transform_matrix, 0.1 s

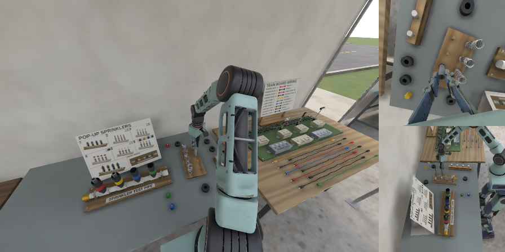R 534 -134 121, 1 1 -100, -50 87 0, 18. Base. Camera 1 106 754, 74 -27 -62, -34 -94 0
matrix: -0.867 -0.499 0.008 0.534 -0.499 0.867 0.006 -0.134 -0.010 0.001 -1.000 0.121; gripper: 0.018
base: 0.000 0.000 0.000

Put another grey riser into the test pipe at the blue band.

matrix: -0.867 -0.499 0.008 0.534 -0.499 0.867 0.006 -0.134 -0.010 0.001 -1.000 0.125; gripper: 0.012
